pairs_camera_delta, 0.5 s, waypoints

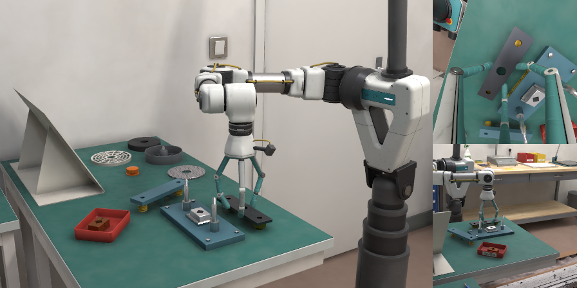R 62 167 1398, 1 96 29, -85 16 -51, 59, tips 0 -38 202, 30 18 200, -31 17 200. Camera 607, -1 -95 -30

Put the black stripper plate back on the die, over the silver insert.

position x=-2 y=-23 z=-8 grip=-15 thumb thumb_x=+0 thumb_y=+19 thumb_z=-3 index index_x=-12 index_y=-20 index_z=-5 middle middle_x=+13 middle_y=-19 middle_z=-4
